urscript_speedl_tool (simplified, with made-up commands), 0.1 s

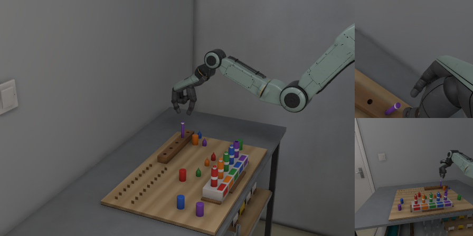R 30 738 1813, 0 100 0, -91 0 42, 12, tips 20 34 149, 20 79 150, 8 52 90, -14 48 79. Base. Camera 899, 0 39 92, 100 0 0

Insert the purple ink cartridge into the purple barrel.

speedl(in_tool([0.035, -0.003, 0.070, 0.00, 0.00, 0.00]), a=5)
rq_move(228)
set_thumb([0.000, 0.000, 0.000])
set_index([0.000, 0.000, 0.000])
set_middle([0.000, 0.000, 0.000])
set_ring([0.000, 0.000, 0.000])
set_base([0.000, 0.000, 0.00])
